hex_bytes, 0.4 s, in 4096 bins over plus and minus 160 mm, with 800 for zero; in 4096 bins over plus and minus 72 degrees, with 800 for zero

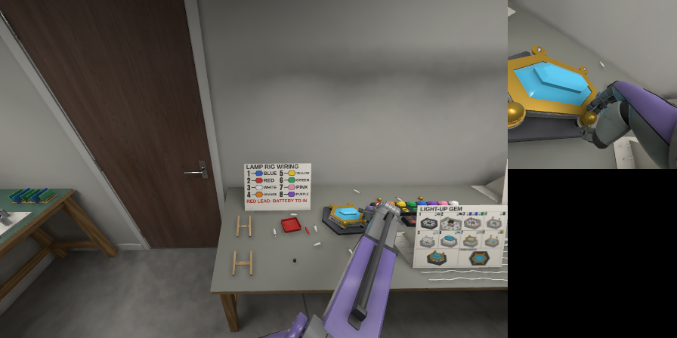R 610 764 596, 1 100 -2, 42 1 91, 29, tips 15 25 122, 23 69 123, 6 69 123, -8 31 77, -18 32 68. Base. Camera 1703, 0 57 82, 100 0 0

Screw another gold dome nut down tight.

7FA7FF7FC7F28094EBAF88008008008008008008008008008008008007FF7FE80D800800800
